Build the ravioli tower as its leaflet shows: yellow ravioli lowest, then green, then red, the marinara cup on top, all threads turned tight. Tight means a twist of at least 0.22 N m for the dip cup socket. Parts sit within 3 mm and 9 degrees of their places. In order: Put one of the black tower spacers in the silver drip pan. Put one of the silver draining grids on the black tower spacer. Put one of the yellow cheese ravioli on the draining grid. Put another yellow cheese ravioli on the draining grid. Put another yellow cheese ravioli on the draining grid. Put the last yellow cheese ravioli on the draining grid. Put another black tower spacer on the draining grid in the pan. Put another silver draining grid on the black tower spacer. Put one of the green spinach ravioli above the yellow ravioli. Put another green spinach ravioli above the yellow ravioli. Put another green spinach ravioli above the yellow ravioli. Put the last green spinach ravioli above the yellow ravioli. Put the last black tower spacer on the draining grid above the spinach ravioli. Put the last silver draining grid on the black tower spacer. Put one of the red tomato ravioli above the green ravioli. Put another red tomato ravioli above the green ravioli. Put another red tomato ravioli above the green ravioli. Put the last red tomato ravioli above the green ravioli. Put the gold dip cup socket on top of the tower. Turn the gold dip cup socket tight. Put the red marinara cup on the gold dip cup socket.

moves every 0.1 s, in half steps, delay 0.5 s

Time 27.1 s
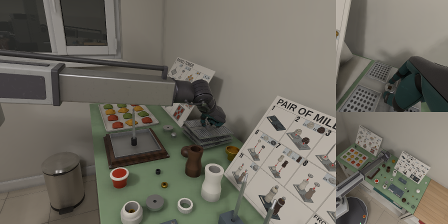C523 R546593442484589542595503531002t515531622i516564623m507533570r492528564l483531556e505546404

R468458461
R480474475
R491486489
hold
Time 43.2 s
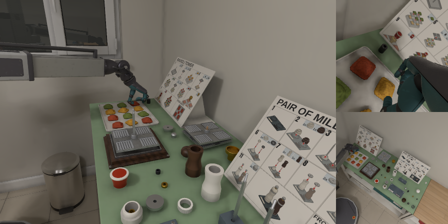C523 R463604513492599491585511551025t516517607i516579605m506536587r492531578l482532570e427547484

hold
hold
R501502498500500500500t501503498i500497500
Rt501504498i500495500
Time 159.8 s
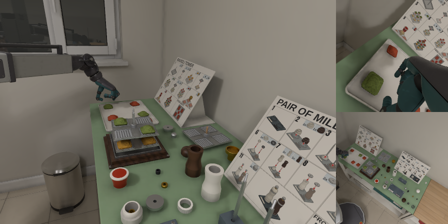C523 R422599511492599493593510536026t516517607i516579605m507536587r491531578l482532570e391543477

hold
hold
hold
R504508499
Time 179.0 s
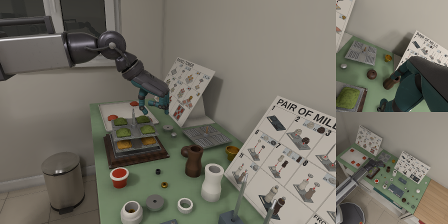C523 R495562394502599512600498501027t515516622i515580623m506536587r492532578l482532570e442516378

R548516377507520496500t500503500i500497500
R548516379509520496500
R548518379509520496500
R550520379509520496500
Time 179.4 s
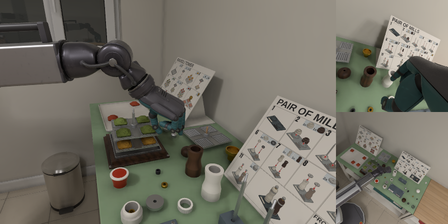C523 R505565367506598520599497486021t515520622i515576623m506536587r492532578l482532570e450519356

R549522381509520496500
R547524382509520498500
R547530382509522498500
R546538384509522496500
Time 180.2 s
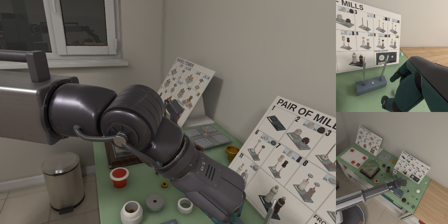C523 R526573314517594531590498457018t515522622i515573623m506536587r492532578l482532570e467528314

R509570482502510499500
R504546495
R499520502
hold
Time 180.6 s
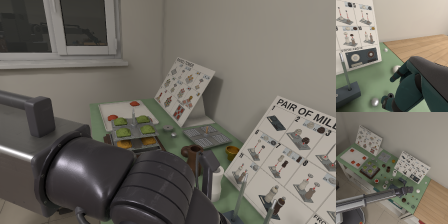C523 R536584290524590535582500443018t515522622i515573623m506536587r492532578l482532570e476539294

hold
hold
hold
hold
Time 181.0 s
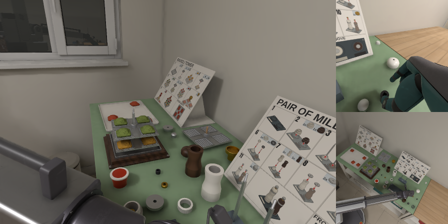C523 R538599284528589536578501437018t515522622i515573623m506536587r492532578l482532570e478552290

R499500502
hold
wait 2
R501504502500496500500
R503510505500490500500
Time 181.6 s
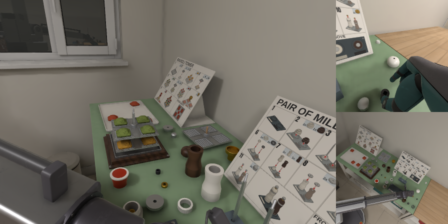C523 R538599284528589535578500437018t515522622i515573623m506536587r492532578l482532570e478553290

R505520506500484500500
R505528506500482500500
R503528503500488500500
R499522502500494500500
R499512502
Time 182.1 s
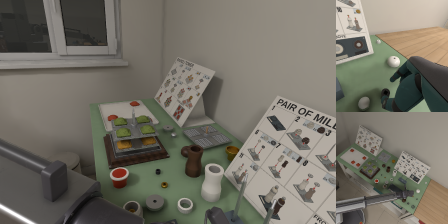C523 R538600285528589536579500438018t515522622i515573623m506536587r492532578l482532570e478553291

hold
hold
Rt500503500i500491499
Rt500505500i500490499
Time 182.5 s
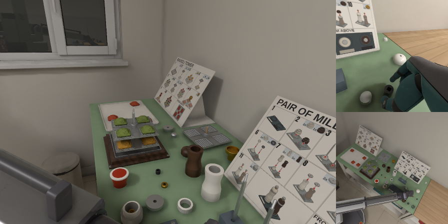C523 R539605286524589538585500447018t515522622i515573623m506536587r492532578l482532570e479557288

hold
Rt500505500i500497500
Rt500505500i500499500
Rt500505500i500499500
Rt500506499i501496499
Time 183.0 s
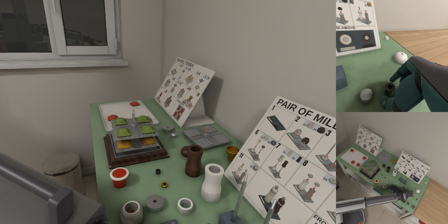C523 R539606286523589539585500448017t515522622i515572623m506536587r492532578l482532570e479559288

Rt500502499i500499500
Rt501506498i501494499m500500499r500499498l501500499
Rt501510497i501490498m501498496r500499496l501499496
Rt501511497i502488498l502499496
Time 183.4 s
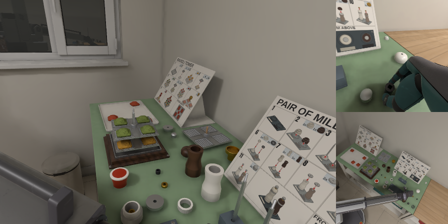C523 R539606286523589539585500448007t515528622i515564622m506536587r492532578l482532570e479559288

Rt501512497m500498496r500499496l502499496
Rm500498496r500499496l502500496
Rm500498496r500499496l501499496
Rm500499496r500499496l501499496
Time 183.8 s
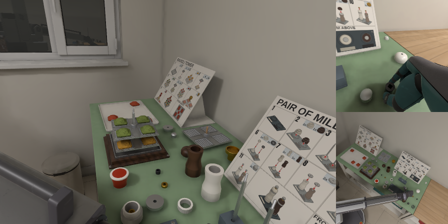C523 R539606286523589539585500448005t515530622i516564622m506536587r492532578l482532570e479559288

R500492500t502512496m500499496r500499496l500499496
R500480500m500499496r500499496
R499470504500498500500m500499496r500499496l500500498
R494466513500492500500m500499496r500499496l500501498
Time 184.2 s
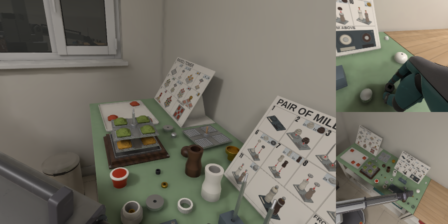C523 R539606286523589539585500448003t515530622i516562622m506534582r492530574l484531565e479559288

R484464535500486500500
R471462562500480500500m500500497r500500496l500501499
R458462586502476501500
R452466599502476501500
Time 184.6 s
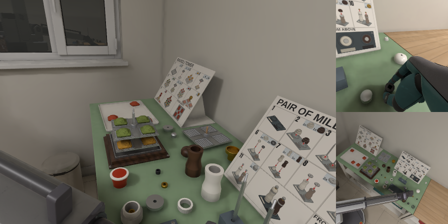C523 R539604286523589539585500448002t515530622i516562622m507532577r492529569l484530560e479557288

R450466608500474500500m500501498r500501498
R449466610500474500500
R447468610502474501500
R447470610502474501500
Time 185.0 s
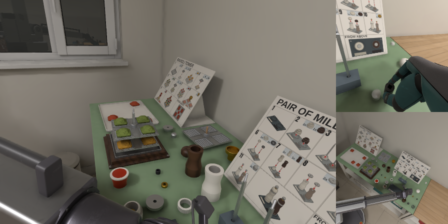C523 R535597294520589540590500457001t515530622i516562622m507531573r492528566l483531557e476550292

R449470610502474501500
R449470610501476502500
R450472608501476502500
R450472608502474501500
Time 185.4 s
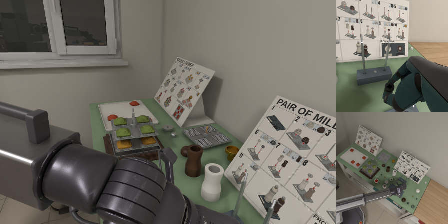C523 R524589317512590543596500474002t515530622i516562622m507532571r492529564l483531557e467543306

R450470608502474501500
R447470610502476501500
R447470610502474501500t503512496
R449470610501474502500
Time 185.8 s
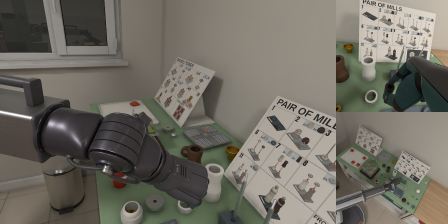C523 R512582341504590544600500492002t515530622i516562622m507533570r492529564l483531557e458538322

R449470610501474502500
R449470610502474501500
R449468610502474501500
R449468610502474501500
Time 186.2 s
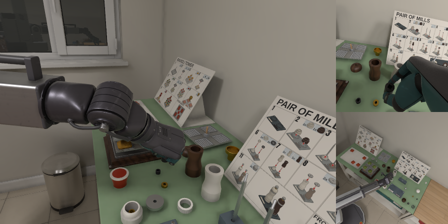C523 R500576364496590544600500510002t515530622i516562622m507533570r492529564l483531557e451532338

R450470606502472501500
R453472603501472502500
R460478588501474502500
R473484563502478501500
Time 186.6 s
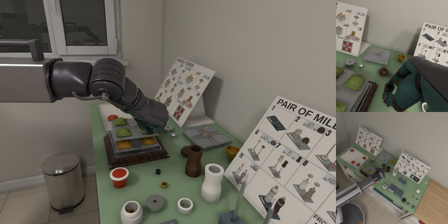C523 R489570388487590543596500529002t516530622i516562622m507533570r492529564l483531557e445527355

R485496537502484501500
R496510513502492501500
R499514502502496501500
hold
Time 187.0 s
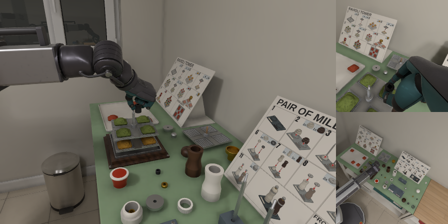C523 R477563412478590539588501547002t516530622i516562622m507533570r492529564l483531557e441521372

hold
hold
hold
hold
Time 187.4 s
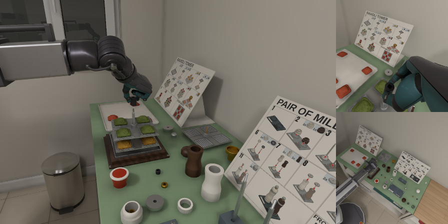C523 R473562421474589536582501557002t516530622i516562622m507533570r492529564l483531557e441521378

R503500497
R504500495
R501500496
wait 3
R501502496
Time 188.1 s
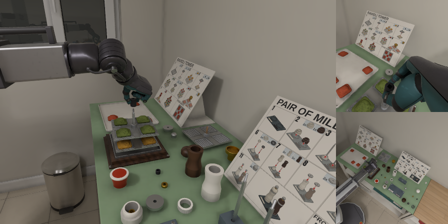C523 R473563421474589536581500558002t516530622i516562622m507533570r492529564l483531557e442521378

R501504496499498502500
R501508496
R501510498
R501510498
R501510498
R501510498t501512496
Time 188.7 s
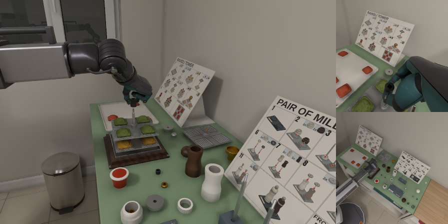C523 R473563421474589536581500558002t516530622i516562622m507533570r492529564l483531557e442522378

R501510498
R501510498
R501510496
R503510497
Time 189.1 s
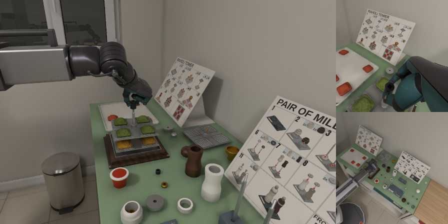C523 R473566421472589536581501559002t516530622i516562622m507533570r492529564l483531557e442523378

R502510499
R501510498
R501510498
R501508498
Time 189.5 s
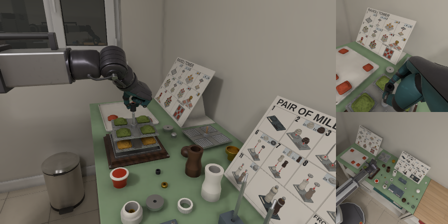C523 R472568421472589536581501559002t516530622i516562622m507533570r492529564l483531557e442525378

R501506498
hold
hold
hold
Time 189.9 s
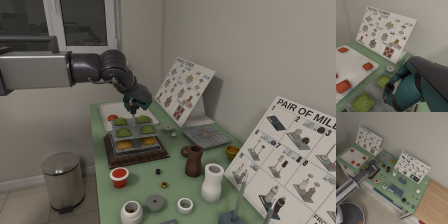C523 R473570421472589536581501559002t516530622i516562622m507533570r492529564l483531557e442527378

R501508498
R501520498
R501530498
R501534498
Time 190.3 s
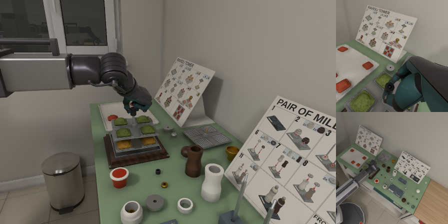C523 R473572421473589536581501559002t516530622i516562622m507533570r492529564l483531557e442528378

R501528496
R501520496t500509497i500493498
R501512498t500503499i500498499r500500499
Rt500499500i500501500r500500501
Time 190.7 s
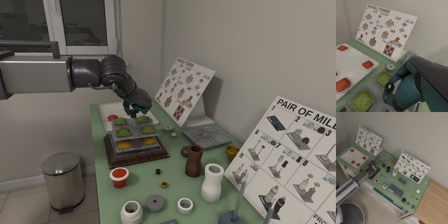C523 R472575421472589536581501559002t516530622i516562622m507533570r492529564l483531557e442530378

Rr499500500
Rt500499500i500501500r500500499
Rt500499500r500500499
Rt500497500i500503500
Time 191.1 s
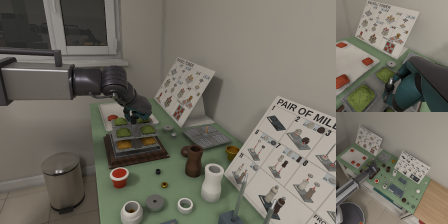C523 R472580421472589536581501559002t516530622i516562622m507533570r492529564l483531557e442535378

Rt500494500i500508501m500500504r500500503l500500504
Rt500492500i500510501m500501505r499501507
Rt500495500i499507500m500502511r499501505l500500509
Rm500501506l500500505
Rm500501504r500501503l500500506
Rm500501503r500501503l500500505
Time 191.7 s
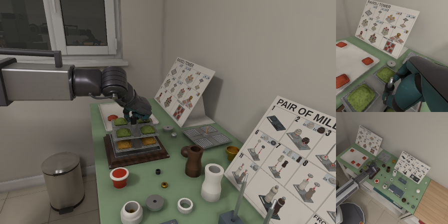C523 R472580421473589536581501559006t516528622i516564623m507533570r492529565l483531557e442536378

Rt500501500r500501503
Rm500501503r499501503
Rm500501503l500501502
Rm500501503r500500502
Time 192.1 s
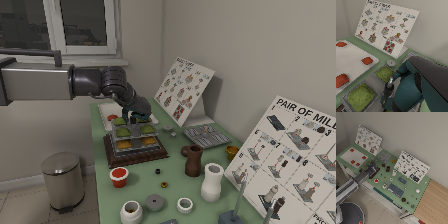C523 R472580421473589536581501559017t516521622i515573623m507534580r492530571l482531564e442536378

Rl500501502
Rm499501502r500500501
R502498499m499501502l500501502
R502488499
R504478495t500499500m500500501
R517476486500504500500
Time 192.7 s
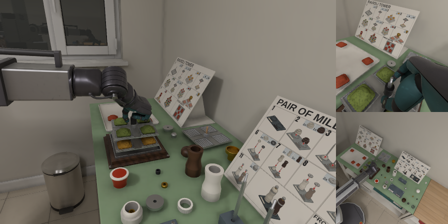C523 R472580421473589536581501559018t516522622i515574623m507536585r491531578l482531569e442536378

R535480479499508502500
R558490494499512502500
R574502517499514502500
R585520546499516502500
R589534566499516502500
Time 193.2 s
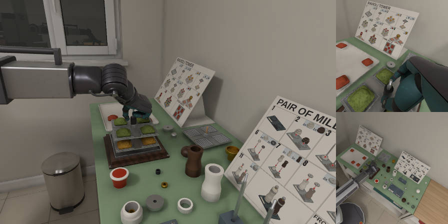C523 R473578420473589536581501559018t516522622i515574623m506537587r491532578l481532571e442534378

R582542570500512500500
R569544564501508498500
R547534545501506498500
R527522529
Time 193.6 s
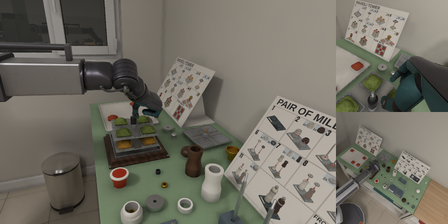C523 R484576420474589537585503552019t515521622i515574623m506536587r491532578l481532571e451532379

R511512512
hold
hold
R500498500
